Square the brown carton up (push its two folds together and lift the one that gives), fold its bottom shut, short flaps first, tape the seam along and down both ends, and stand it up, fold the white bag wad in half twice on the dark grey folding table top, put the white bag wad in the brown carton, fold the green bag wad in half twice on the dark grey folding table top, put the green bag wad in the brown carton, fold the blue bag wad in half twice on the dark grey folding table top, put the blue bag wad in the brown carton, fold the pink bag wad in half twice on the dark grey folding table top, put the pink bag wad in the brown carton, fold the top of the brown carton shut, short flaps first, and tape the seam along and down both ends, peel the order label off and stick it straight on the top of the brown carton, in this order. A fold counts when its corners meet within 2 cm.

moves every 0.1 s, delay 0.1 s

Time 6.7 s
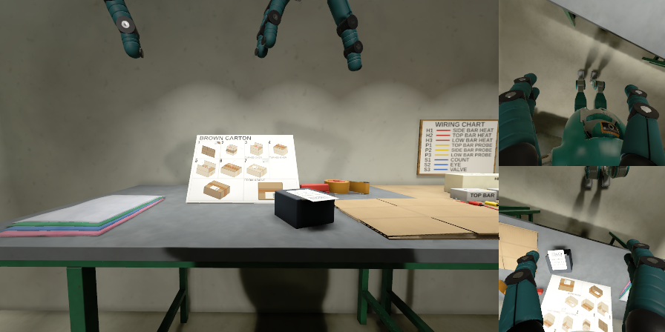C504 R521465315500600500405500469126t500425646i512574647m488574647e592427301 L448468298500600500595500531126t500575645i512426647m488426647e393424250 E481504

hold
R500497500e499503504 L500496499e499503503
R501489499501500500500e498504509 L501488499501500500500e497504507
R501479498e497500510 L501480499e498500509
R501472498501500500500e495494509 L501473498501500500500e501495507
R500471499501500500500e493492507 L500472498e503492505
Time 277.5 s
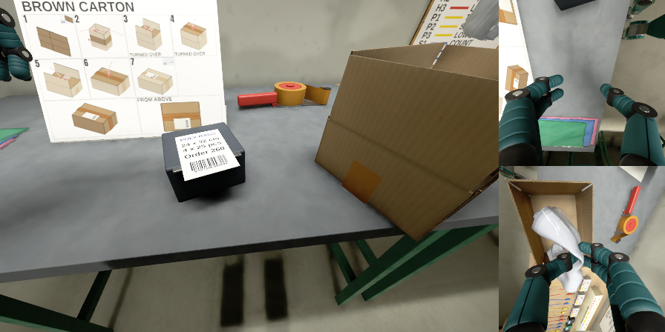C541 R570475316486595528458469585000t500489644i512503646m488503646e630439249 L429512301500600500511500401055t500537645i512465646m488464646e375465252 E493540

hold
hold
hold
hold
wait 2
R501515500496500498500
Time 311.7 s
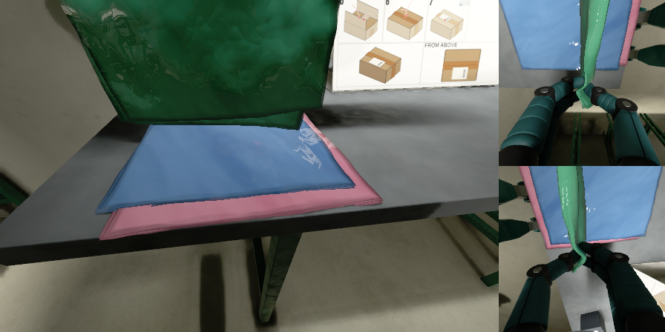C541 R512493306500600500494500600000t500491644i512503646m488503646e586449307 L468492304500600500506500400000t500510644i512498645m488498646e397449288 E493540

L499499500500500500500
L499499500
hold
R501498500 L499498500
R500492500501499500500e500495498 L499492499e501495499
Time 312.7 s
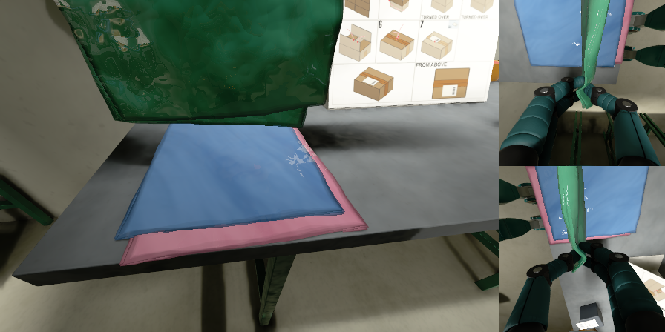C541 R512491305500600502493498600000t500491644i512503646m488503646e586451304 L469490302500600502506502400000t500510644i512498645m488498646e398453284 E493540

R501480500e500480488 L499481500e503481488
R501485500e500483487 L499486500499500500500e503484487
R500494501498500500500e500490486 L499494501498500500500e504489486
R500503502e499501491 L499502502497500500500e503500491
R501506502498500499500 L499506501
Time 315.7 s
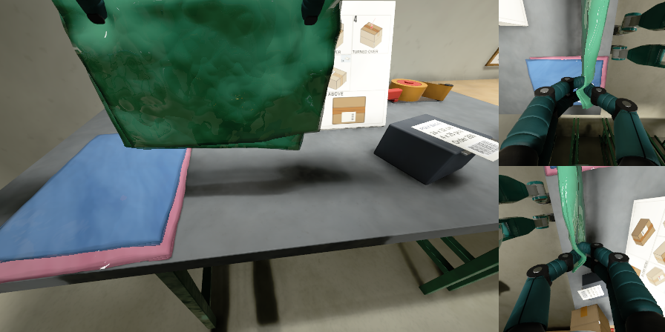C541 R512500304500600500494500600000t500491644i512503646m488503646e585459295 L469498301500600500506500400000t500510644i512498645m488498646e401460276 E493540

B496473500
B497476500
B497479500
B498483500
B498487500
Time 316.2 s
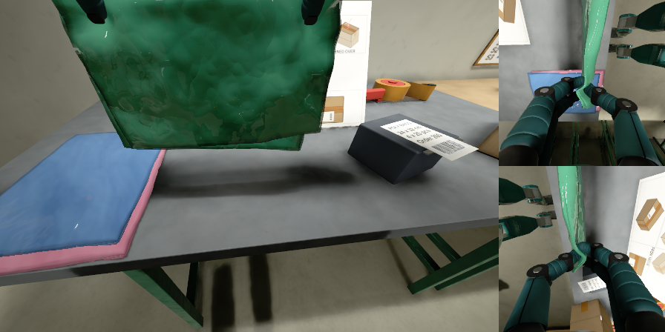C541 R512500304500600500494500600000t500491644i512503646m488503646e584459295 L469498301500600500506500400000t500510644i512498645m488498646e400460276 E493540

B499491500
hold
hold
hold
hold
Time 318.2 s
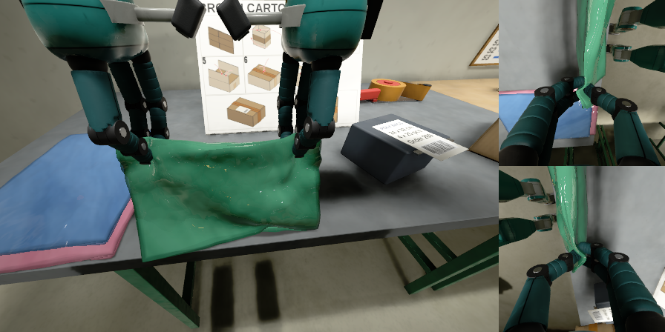C541 R513532297500600493494507600000t500491644i512503646m488503646e588473293 L470531294500600493506493400000t500510644i512498645m488498646e399474274 E493540

R498519526498500500500 L496520526497500500500
R498518526498500500500 L496518526498500499500
R497518526497499500500 L496517526498500499500
R497517527497499500500 L495517526497500500500
R498516527498500500500 L495517526497501500500
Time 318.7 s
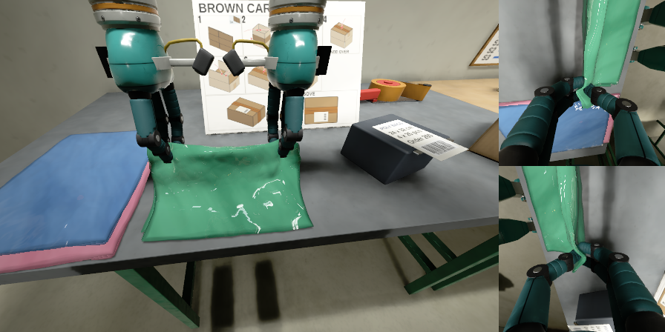C541 R512543310501599486494514599000t500491644i512503646m488503646e584479294 L469541308501599487507487401000t500510644i512498645m488498646e404480276 E493540

R499514525498500500500 L496515524498501500500
R499513522498500500500 L497513521499500500500
R498511520 L496511519499500500500
R499511519499500500500 L496510519499500500500
R499510519499500499500 L496510519499500500500
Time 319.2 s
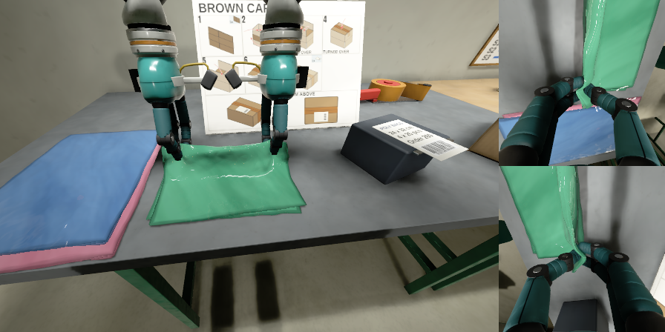C541 R511549321501599483494517598000t500491644i512503646m488503646e576483295 L468548318501598483506483402000t500510644i512498645m488498646e412483279 E493540

R499509518499500499500 L497509517499500500500
R500505512 L497505511
R501502505500500500500
hold
hold
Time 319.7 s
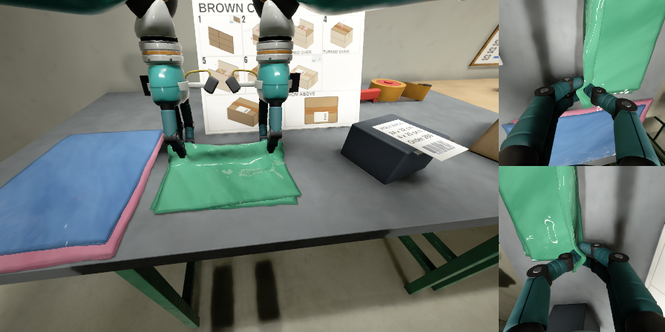C541 R510553328501598481494519598000t500491644i512503646m488503646e570484296 L467552325502598481506481402000t500510644i512498645m488498646e417485280 E493540

Rt500521488i500480489m500482490 Li500516491m500518490
R501499501t500514493i500489493m500490494 Lt500485492i500508495m500510494
Rt500499499i500505499m500506499 Lt500500498i500493499m500493499
Rt500488501i500517500m500517500 L499499501t500511501i500482501m500482501
Rt500485503i500518501m500518501 Lt500513502i500481502m500481501
Ri500515501 Lt500512502
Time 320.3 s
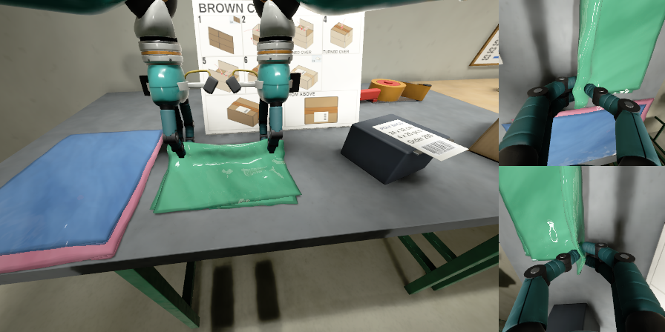C541 R510553328501598481494519598009t500486644i512512646m488512645e571484296 L467552325501598481506481402009t500515644i512488645m488488646e417485280 E493540

Rt500495501i500506500m500506501 Lt500505501i500494501m500494501
Rm500501500 Lt500501500i500499500m500499500
hold
R500499500
hold
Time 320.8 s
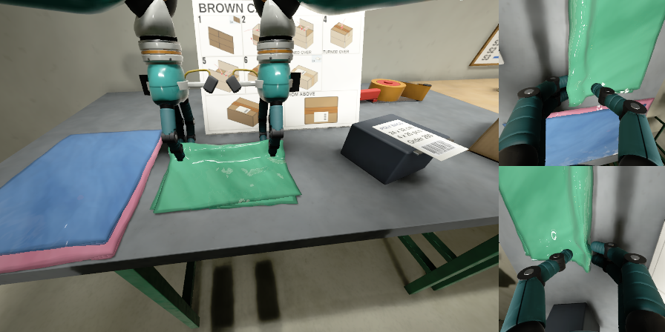C541 R510553328501598481494519598026t500478646i512521646m488521647e571484296 L467551325501598481506481402026t500523645i512479647m488479646e417484280 E493540

L500499500
hold
R500499500
R500497500t500496500i500505500m500504500 L500498500t500504500i500495500m500495500
R500488501t500487500i500513500m500513500 L500488501t500513500i500487500m500487500
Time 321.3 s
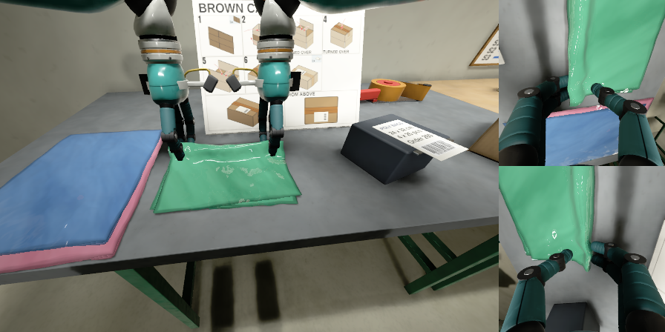C541 R510553328501598481494519598027t500477646i512521646m488521646e571484296 L467551325501598481506481402026t500523645i512479647m488479646e417484280 E493540

R500478502t500486500i500514500m500514500 L500478502t500514500i500486500m500486500
R500474500 L500474503e499484503
R500477497500499500500i500505500 L500478503499499500500e500485503
R500485493500492501500 L499487503500492501500
R501493489501485502500 L499495502501485502500
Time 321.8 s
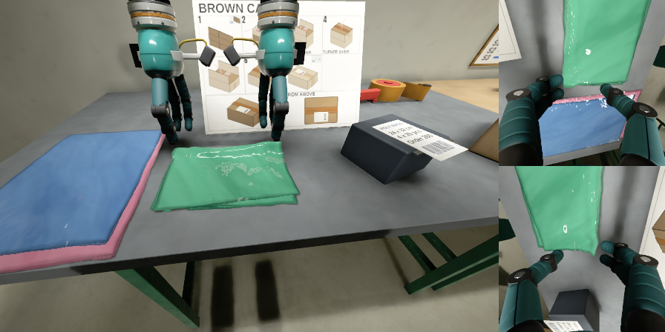C541 R510542327501598481492519598055t500463646i512535646m488535647e572479297 L467540326502598481508481402055t500537645i512465647m488465646e417478282 E493540

R501497486501482502500 L500498501502482502500
R501499484501482501500 L500499501502482502500
R502501483501482501500 L500500501502482502500
R502501483502482502500 L500500501502482502500
R502500483502482502500 L500500501502482502500
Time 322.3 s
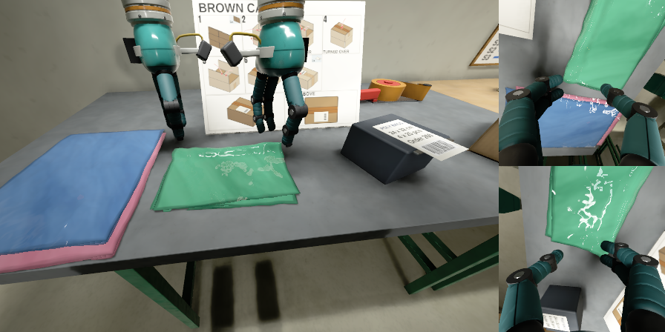C541 R511541319504599485459515590055t500463645i512536646m488536647e576479296 L467540327504599485540485410055t500537645i512464647m488464646e415478281 E493540

R501500482501482502500 L500500501501481502500
R501500482501482502500 L499500501501481502500
R501500483501482502500 L500501502502482502500
R502500483501482501500 L501501501502482502500
R502500483501482501500 L501501501502482502500e497497499
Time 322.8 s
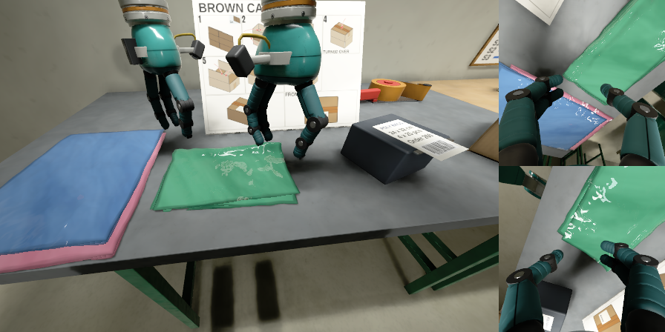C541 R512540310504599490431510571055t500463645i512536646m488536647e581479295 L467540328504599489569489429055t500537645i512464647m488464646e413479280 E493540

R502500483501482502500 L501500501502482502500
R501500483501482502500 L502500501502482502500
R500501484501482502500e504496500 L502501500502482502500
R498500486501482502500e501496500 L503500500502482502500
R495499489502482501500 L505500500502482502500
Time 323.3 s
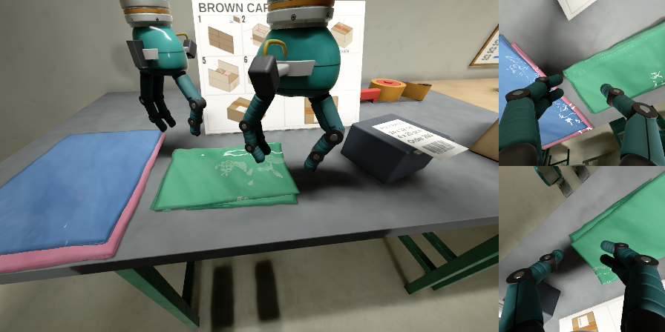C541 R512540301504600494410506544055t500463645i512536646m488536647e584478294 L468540328503600494590494456055t500537645i512464647m488464646e412478280 E493540

R491500490502482502500 L508500500502483502500
R484501494501483502500 L515501498501483501500
R478501499501484501500 L523499497501484501500
R473500502501484501500 L528498497502484502500
R470500504501484502500 L530498496502484502500
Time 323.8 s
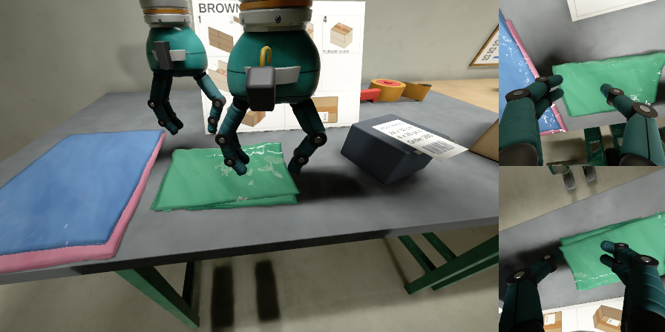C541 R504541298503600498401503513055t500463645i512536646m488536647e579478296 L476540327502600498599498487055t500537645i512464647m488464646e416479281 E493540

R469500505501484502500 L531498495501484502500
R472501505501485502500 L528499495501485502500
R483500503501491501500 L518499497501491501500e512497504
R494500501 L506500499501497500500
hold
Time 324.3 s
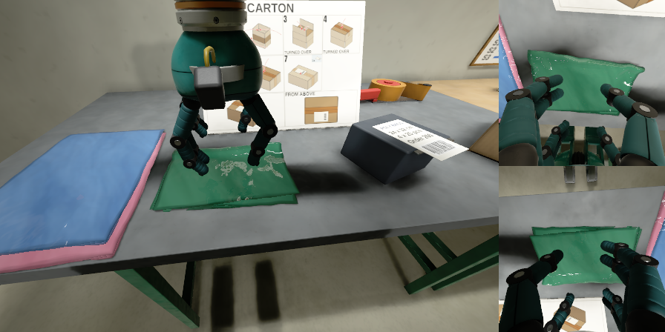C541 R491541300501600499401500490055t500463645i512536646m488536647e566479298 L488539325499600500599501510055t500537645i512464647m488464646e427479284 E493540

hold
hold
hold
R513506497499500508500 L487503492
R525512493498500516500 L475506484
R531515491498500518500 L472508479
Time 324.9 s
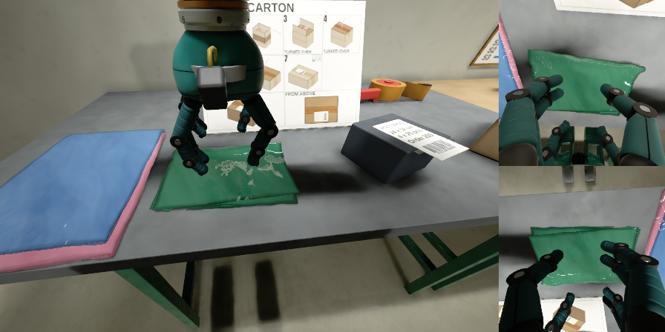C541 R493541300496600499401496490055t500463645i512536646m488536646e571480297 L486540324499600500599501510055t500537645i512464647m488464646e424479284 E493540

R530514491498499518500 L475508479500501500500
R529515491498499518500 L483510480499504500500
R527514492498500517500 L491512480499507500500
R517508495499500511500 L497513480500509500500
R506503498 L500513480500509500500
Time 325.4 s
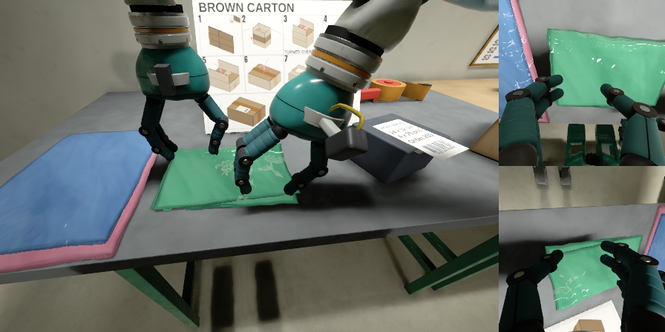C541 R507549295463593496408463490055t500463645i512536646m488536646e603488283 L475545313500600500600500505055t500537645i512464647m488464646e410483278 E493540

R500500500 L500514479499509500500
L499513480499509500500e495504496
L500508488500506500500
hold
hold
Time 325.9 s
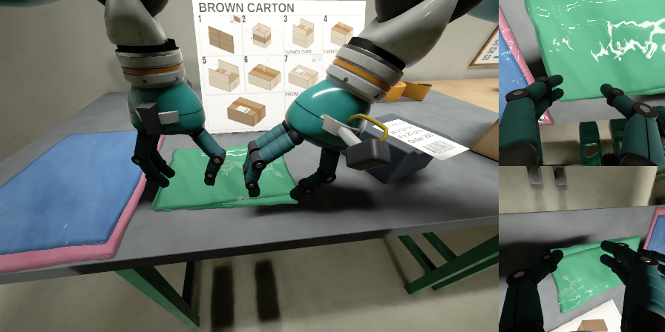C541 R509550294460591496409460490055t500463645i512536646m488536646e606489280 L475551303500600500599501490055t500537645i512464647m488464646e406486276 E493540

hold
hold
hold
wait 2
R500506500 L500504500
R500511500e499502499 L500509500
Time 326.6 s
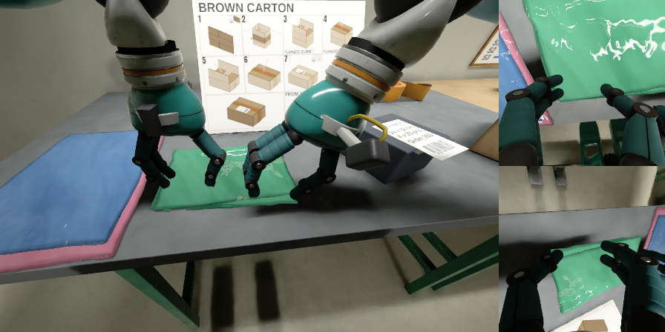C541 R509550294460591496409460490055t500463645i512536646m488536646e606489281 L475551303500600500599500489055t500537645i512464647m488464646e406486276 E493540

R500512500 L500510500
R500509500 L499507500
R500507500 L499505499
L500502500
Rt500495501
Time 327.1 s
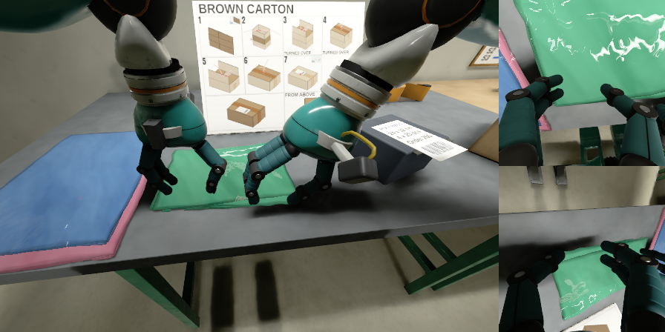C541 R509554295460592496409460490052t500466645i512536646m488536646e605490280 L475555303500600500599500489055t500537645i512464647m488464646e406488275 E493540

R500504499
R500504499499500501500t500493502
hold
Rt500492502
Rt500492502
Rt500491501 L500502501
Rt500490501 L500504501
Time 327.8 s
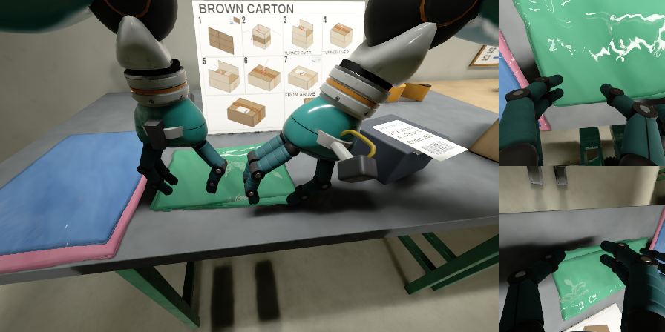C541 R509554295460592496409460490052t500466645i512536646m488536646e605490280 L475555303500600500599500489055t500537645i512464647m488464646e407488275 E493540

hold
Rt500490501
hold
Rt500489502
hold
Rt500488502 Lm500499501
hold
Rt500488501 Lt500501501
R501505500 L499502500
Rt500488501 L499502500500501500500
Rt500487501 L498502500500502500500
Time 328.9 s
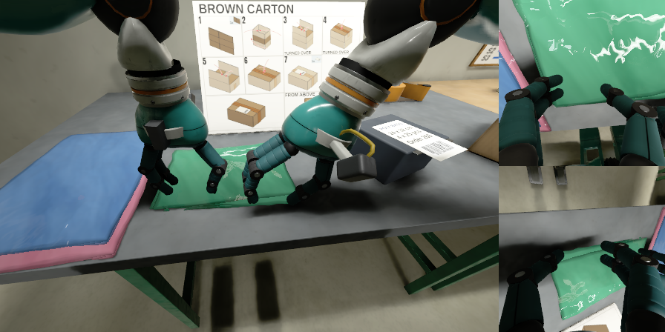C541 R509553295460592496409460490054t500464646i512536646m488536646e605490281 L475556303499600500599501489055t500537646i512464646m488464647e407488275 E493540

L497502499499502500500i500499501
L496503499499502500500
L497503499500503500500m500498500
L497503499500503500500
Lt500500499
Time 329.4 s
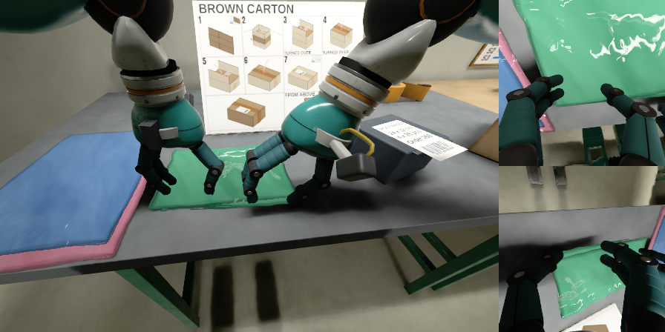C541 R508553295460591496409460490055t500463646i512536646m488536646e605490281 L474555303500600500599501485055t500537646i512465647m488465647e406488275 E493540

Li500498500
Lm500497500
hold
Rt500488500 Li500497500
hold
R502504499 L499500500
R502494499 L500491501
R501483500t500490501 L501481505t500500501
R497478501t500498500 L503477517i500501500m500501500
